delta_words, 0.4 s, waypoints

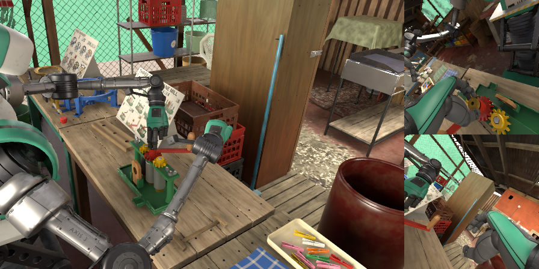R 79 528 894, 14 79 59, 18 -61 77, 36, tips 15 21 124, 23 72 126, 7 72 125, -10 40 66, -21 39 60. L -131 638 1031, 1 100 -2, -12 2 99, 25, tips 16 -26 125, 23 -65 125, 6 -67 125, -9 -41 57, -22 -40 52. Base. Camera 840, 4 49 87, 100 -8 0

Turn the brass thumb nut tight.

R left 1 tipaway 0 open 1t500501500i500500500m500501500r500500499l499500499 L left 1 up 1 near 1 ccw 45 tipleft 1 open 5t499500499i500496500m500496500r500500500l501500500 B500500500
